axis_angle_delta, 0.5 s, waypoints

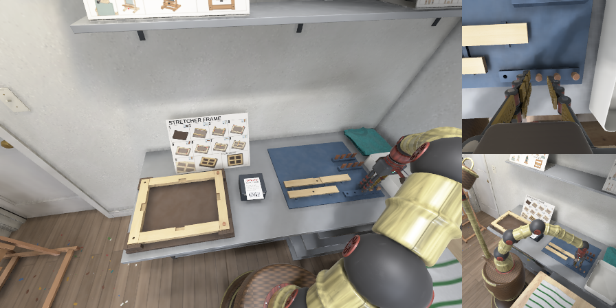R 502 -476 874, 0 0 -100, 13 -99 0, 32. Base. Camera 55 185 1615, 66 0 -75, -1 -100 0

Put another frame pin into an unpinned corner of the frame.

position: -0.1 0.1 -2.1
base: 0.0 0.0 0.0
